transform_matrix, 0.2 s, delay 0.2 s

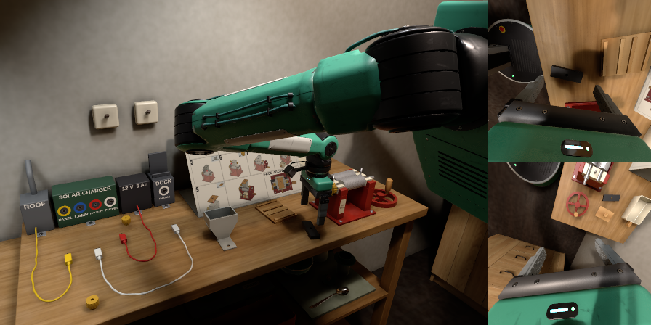R 578 -305 1193, 0 0 -100, 77 64 0, 100. L 473 114 922, 0 -1 -100, 100 -7 0, 101. Base. Camera -281 598 1447, 86 -31 -40, -32 -95 3
right matrix: -0.640 0.769 -0.004 0.578 0.769 0.640 0.001 -0.305 0.003 -0.003 -1.000 1.193; gripper: 0.100
left matrix: 0.073 0.997 0.002 0.473 0.997 -0.073 -0.008 0.114 -0.008 0.003 -1.000 0.922; gripper: 0.101
base: 0.000 0.000 0.000

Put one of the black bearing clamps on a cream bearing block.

right matrix: -0.640 0.769 -0.004 0.579 0.769 0.640 0.001 -0.305 0.004 -0.003 -1.000 1.193
left matrix: 0.126 0.992 0.001 0.470 0.992 -0.126 -0.009 0.118 -0.009 0.002 -1.000 0.904
